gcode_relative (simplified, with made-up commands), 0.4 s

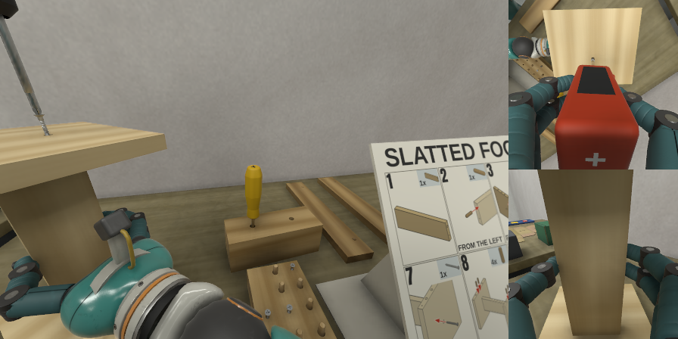R 380 228 896, 48 88 1, 88 -48 0, 63, tips 0 -42 145, 12 38 146, -12 38 146. L 400 225 1201, -2 0 -100, 54 84 -1, 35, tips 0 26 144, 12 -25 146, -12 -25 146. Base. Head 0 22. Camera 200 0 1069, 93 0 -37, 0 -100 0

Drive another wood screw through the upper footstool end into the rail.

T1 G91 G1 X0.0 Y0.0 Z0.0 A0.0 B0.0 C0.0 S47.9
T2 G91 G1 X0.1 Y-0.4 Z-4.9 A0.0 B0.0 C0.0 S19.9
T2 M100 (thumb) 0.0 -1.6 -3.8
T2 M100 (index) 0.0 -2.5 3.5
T2 M100 (middle) 0.0 -1.5 1.5
